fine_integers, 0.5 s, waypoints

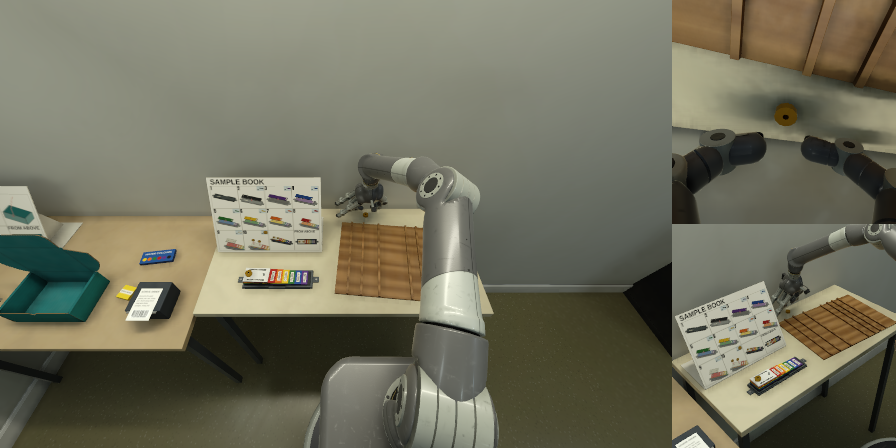R 825 27 53, 21 -2 -98, -8 100 -4, 28, tips 0 -27 158, 30 124 157, 0 24 160, -30 125 157. Base. Camera 18 157 896, 65 0 -76, 1 -100 0
82489,2749,5331,-1174,29314,-432,2759,0,-2672,15766,3034,12443,15699,0,2418,15977,-3034,12482,15693,0,0,0

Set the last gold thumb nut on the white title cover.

82553,2867,1415,-1184,29229,-452,2787,0,-2688,15775,3034,12389,15733,0,2428,15968,-3034,12453,15681,10,-1,0
